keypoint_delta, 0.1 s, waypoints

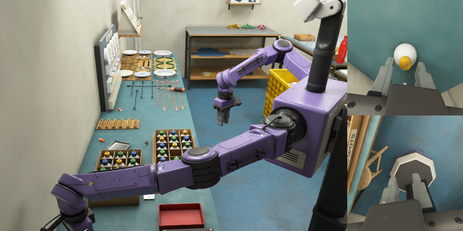R 236 636 1234, 0 100 0, 75 0 66, 27. L -255 712 591, 1 100 0, 67 0 -74, 40. Base. Camera 778, 0 44 90, 100 -1 0

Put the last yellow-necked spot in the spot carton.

R500500500500500501500500500 L501512499499501501499501501 B500500500
